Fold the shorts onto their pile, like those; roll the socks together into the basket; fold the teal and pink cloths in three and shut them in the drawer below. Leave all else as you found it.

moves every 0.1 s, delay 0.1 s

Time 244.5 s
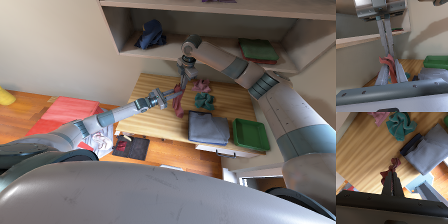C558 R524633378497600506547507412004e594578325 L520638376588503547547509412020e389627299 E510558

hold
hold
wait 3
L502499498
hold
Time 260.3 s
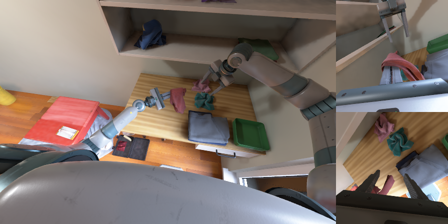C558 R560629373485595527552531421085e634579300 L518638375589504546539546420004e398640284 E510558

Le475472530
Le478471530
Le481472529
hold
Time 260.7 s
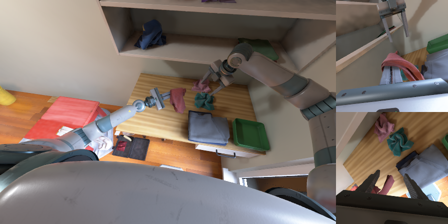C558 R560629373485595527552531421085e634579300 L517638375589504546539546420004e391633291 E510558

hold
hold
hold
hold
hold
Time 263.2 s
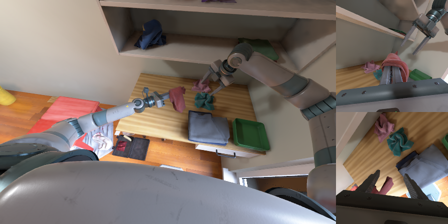C558 R560629373485595527552531421085e634579300 L517638375589505546543453423004e385624300 E510558

L500499499460498480500
L500499499461498480500
L500499499461498480500
L500499498461498480500
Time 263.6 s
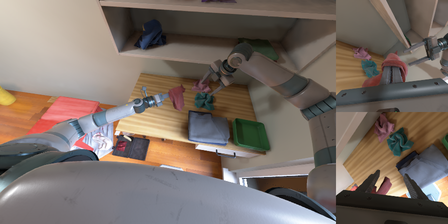C558 R560629373485595527552531421085e634579300 L517638375589505546525411462004e385624300 E510558

L500499498460498479500
L500499499460498479500
L500499499460498479500
L500498499461498480500
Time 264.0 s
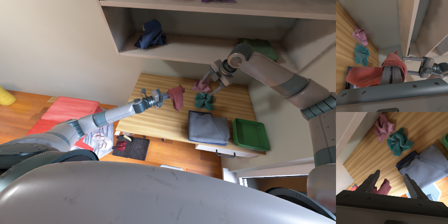C558 R560629373485595527552531421085e634579300 L517638375589504546504400503004e385625299 E510558

L500498499461498480500
L500499499460498480500
L500499499460498480500
L500499499460498480500
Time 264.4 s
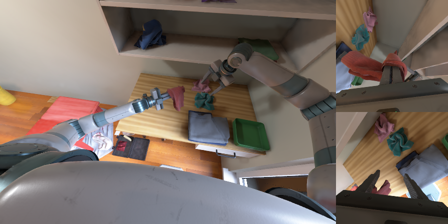C558 R560629373485595527552531421085e634579300 L517638375589504546479415548004e386625299 E510558

L500499499461498479500
L500499498460498479500
L500499498460498479500
L500498499460498480500e498494508
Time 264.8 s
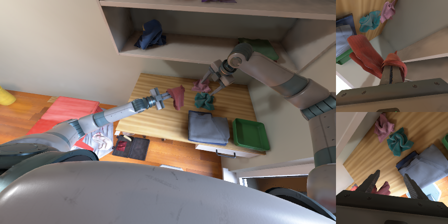C558 R560629373485595527552531421085e634579300 L517638375589504546461454580004e386625299 E510558

L500499499460498480500
L500499499458498479500
L500500499454498477500e497489512
L500499499457498478500e495483517
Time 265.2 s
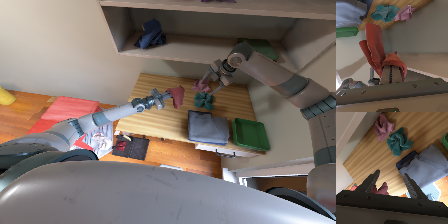C558 R560629373485595527552531421085e634579300 L517638375589504546454502589004e385624300 E510558

L500499499469498484500e496483517
L500498499479498489500
L500498498486499493500e499492508
L502498498488499495500e503502501
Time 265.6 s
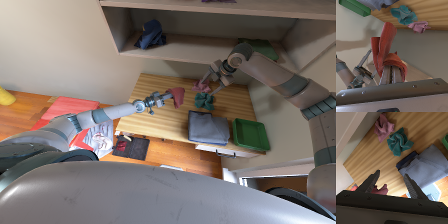C558 R560629373485595527552531421085e634579300 L517638375589504546458548577004e384619304 E510558

L503498498489500495500e511523482
L501498498489500495500e515535469
L499499498490500494500e512528474
L498498498485499491500
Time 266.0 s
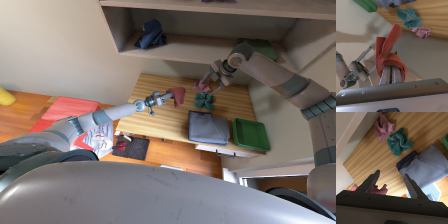C558 R560629373485595527552531421085e634579300 L518638375589505545461561569004e386624300 E510558

L499498499475498487500
L500499499465498483500
L500499500461498481500
L500500499460498480500
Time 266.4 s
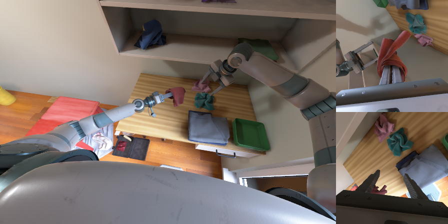C558 R560629373485595527552531421085e634579300 L517637375589504546473585545004e386625299 E510558

L500499498460498479500
L500498498460498479500
L500499498460498480500
L499499499467498484500
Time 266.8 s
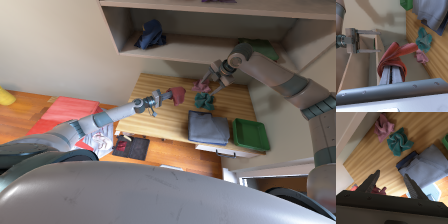C558 R560629373485595527552531421085e634579300 L517638375589504546493600505004e386625299 E510558

L499499499480499490500
hold
L500499499
hold
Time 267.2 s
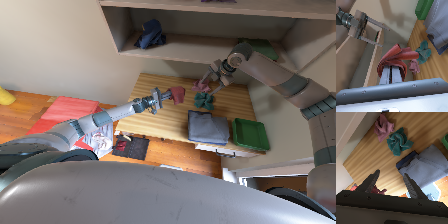C558 R560629373485595527552531421085e634579300 L517638375589504546508597475004e385625299 E510558

hold
hold
hold
hold
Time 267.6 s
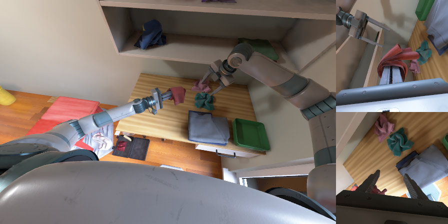C558 R560629373485595527552531421085e634579300 L517638375589504546508597476004e386625299 E510558

hold
hold
hold
hold
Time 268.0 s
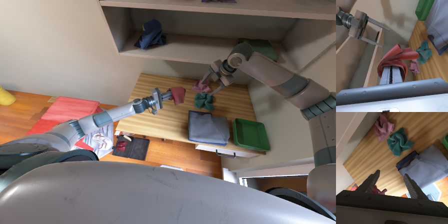C558 R560629373485595527552531421085e634579300 L517638375589504546508597476004e386625299 E510558

hold
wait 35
R491499500498501499503
R481498501496502498500
R470498503494503497500
